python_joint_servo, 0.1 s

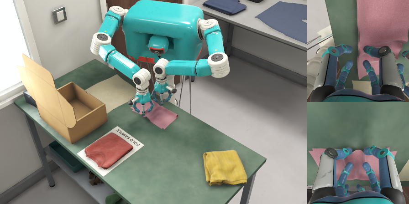R joints 95 14 -92 72 -82 72 53, 458 35 52, 0 0 -100, -93 -37 0, 36, tips 0 -25 123, 25 0 123, 0 25 123, -25 0 123. L joints 84 41 -85 119 -98 77 116, 351 99 55, 1 -1 -100, 93 35 1, 37, tips 0 25 123, 25 0 123, 0 -25 123, -25 0 124. Torso joints 412. Base. Camera 1713 574 1257, -71 -27 -64, -34 94 -3
right.servo_j([1.660, 0.243, -1.605, 1.255, -1.435, 1.261, 0.933])
right.gripper.move(0.036)
right.move_thumb(0.000, -0.025, 0.123)
right.move_index(0.025, 0.000, 0.123)
right.move_middle(0.000, 0.025, 0.123)
right.move_ring(-0.025, 0.000, 0.123)
left.servo_j([1.458, 0.718, -1.491, 2.070, -1.715, 1.349, 2.020])
left.gripper.move(0.037)
left.move_thumb(0.000, 0.025, 0.123)
left.move_index(0.025, 0.000, 0.123)
left.move_middle(0.000, -0.025, 0.123)
left.move_ring(-0.025, 0.000, 0.124)
torso.move(0.412)
base.move(0.000, 0.000, 0.000)

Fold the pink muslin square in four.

right.servo_j([1.682, 0.299, -1.598, 1.365, -1.432, 1.266, 0.991])
right.gripper.move(0.037)
right.move_index(0.026, 0.000, 0.123)
right.move_middle(0.000, 0.024, 0.123)
left.servo_j([1.471, 0.767, -1.470, 2.083, -1.678, 1.360, 1.981])
left.gripper.move(0.036)
left.move_thumb(0.000, 0.026, 0.124)
left.move_middle(0.000, -0.024, 0.124)
